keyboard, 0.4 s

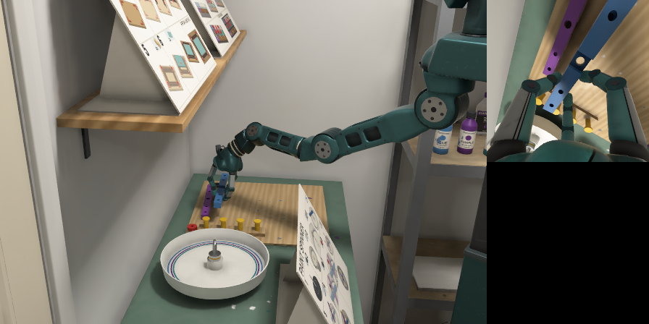R -64 774 1587, -20 98 1, 98 20 -8, 36, tips 0 -20 157, 25 15 153, -26 15 153. Base. Camera 869, 0 39 92, 100 -1 0

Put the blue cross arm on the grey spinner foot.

> r32 x15
